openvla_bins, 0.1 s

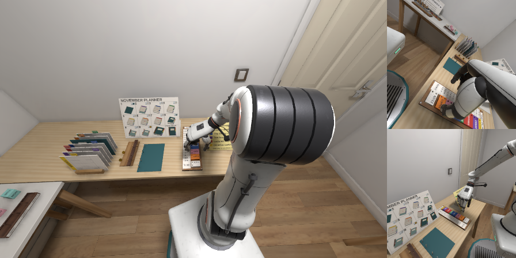R 17 116 750, -2 69 72, -100 2 -4, 50, tips 21 17 177, 21 116 178, 9 62 105, -14 57 94, -30 56 85. Base. Camera 782, 0 -69 -73

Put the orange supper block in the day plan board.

done
